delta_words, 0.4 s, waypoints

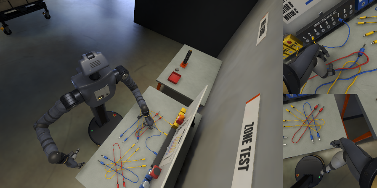R -348 1174 178, 24 77 59, 40 48 -78, 96, tips 15 -12 123, 21 106 124, 4 106 125, -13 107 122, -28 104 102. L 195 1259 473, -13 98 -16, -78 0 62, 15, tips 17 -26 107, 17 -68 108, 6 -43 74, -10 -40 66, -21 -39 60. Base. Camera 1311, 9 82 57, 99 -11 0

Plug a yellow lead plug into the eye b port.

R right 0t500500500i500500500m500500500r500500500l500500500 L left 2 down 50 near 20 cw 3 close 1t500500500i500501500m500500500r500500500l500500500 B500500500
